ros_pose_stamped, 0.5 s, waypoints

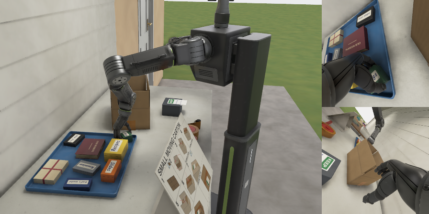R 558 -232 246, 14 35 -93, -11 94 33, 70, tips 13 -2 104, 17 80 105, 4 81 105, -10 82 102, -23 82 89. L 392 286 33, -25 -29 -92, -40 -84 37, 47, tips 14 -8 104, 18 -67 105, 3 -67 105, -10 -66 102, -23 -63 92. Base. Camera -515 1209 746, 55 -74 -40, -80 -60 1
right_pose: {position: {x: 0.5582, y: -0.2318, z: 0.2457}, orientation: {x: -0.042, y: 0.981, z: 0.174, w: 0.079}}
right_gripper: {position: 0.0698}
right_thumb: {thumb_x: 0.0125, thumb_y: -0.0020, thumb_z: 0.1042}
right_index: {index_x: 0.0174, index_y: 0.0801, index_z: 0.1053}
right_middle: {middle_x: 0.0036, middle_y: 0.0806, middle_z: 0.1051}
right_ring: {ring_x: -0.0100, ring_y: 0.0815, ring_z: 0.1021}
right_little: {little_x: -0.0231, little_y: 0.0815, little_z: 0.0891}
left_pose: {position: {x: 0.3915, y: 0.2859, z: 0.0332}, orientation: {x: 0.954, y: -0.227, z: -0.091, w: 0.173}}
left_gripper: {position: 0.0470}
left_thumb: {thumb_x: 0.0139, thumb_y: -0.0078, thumb_z: 0.1044}
left_index: {index_x: 0.0178, index_y: -0.0674, index_z: 0.1052}
left_middle: {middle_x: 0.0034, middle_y: -0.0673, middle_z: 0.1049}
left_ring: {ring_x: -0.0103, ring_y: -0.0661, ring_z: 0.1019}
left_little: {little_x: -0.0229, little_y: -0.0631, little_z: 0.0918}
base: {forward: 0.0000, left: 0.0000, turn_left: 0.000}

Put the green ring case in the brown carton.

right_pose: {position: {x: 0.5585, y: -0.2317, z: 0.2457}, orientation: {x: -0.042, y: 0.981, z: 0.173, w: 0.079}}
right_thumb: {thumb_x: 0.0124, thumb_y: -0.0023, thumb_z: 0.1039}
right_middle: {middle_x: 0.0036, middle_y: 0.0804, middle_z: 0.1051}
right_ring: {ring_x: -0.0105, ring_y: 0.0821, ring_z: 0.1023}
right_little: {little_x: -0.0234, little_y: 0.0822, little_z: 0.0887}
left_pose: {position: {x: 0.3931, y: 0.2869, z: 0.0736}, orientation: {x: 0.951, y: -0.234, z: -0.098, w: 0.174}}
left_gripper: {position: 0.0321}
left_thumb: {thumb_x: 0.0157, thumb_y: -0.0442, thumb_z: 0.0948}
left_index: {index_x: 0.0170, index_y: -0.0426, index_z: 0.0992}
left_middle: {middle_x: 0.0036, middle_y: -0.0550, middle_z: 0.1019}
left_ring: {ring_x: -0.0098, ring_y: -0.0609, ring_z: 0.1010}
left_little: {little_x: -0.0229, little_y: -0.0623, little_z: 0.0918}
